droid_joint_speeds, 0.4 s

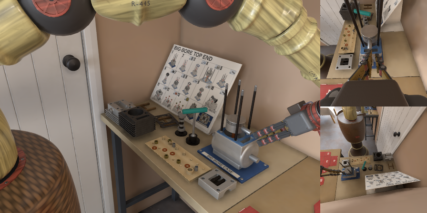R joints 42 62 17 48 40 80 -133, 668 -344 132, 20 67 -71, 96 -29 0, 10. Torso joints 265. Base. Camera -58 -507 562, 71 54 -44, 61 -79 0

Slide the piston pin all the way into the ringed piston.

[-0.05, -0.07, 0.05, 0.07, 0.03, -0.07, 0.00, 0.93, 0.000, 0.000, 0.000, 0.000]
